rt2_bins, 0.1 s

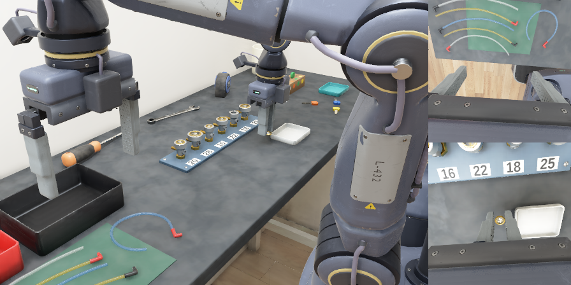R 389 -116 42, 3 0 -100, 0 -100 0, 17. L 315 436 221, 0 0 -100, 0 -100 0, 110. Camera -53 708 465, 52 -73 -45, -81 -58 0

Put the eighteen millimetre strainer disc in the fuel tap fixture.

0 141 124 135 127 123 128 222 128 128 128 128 128 128 0
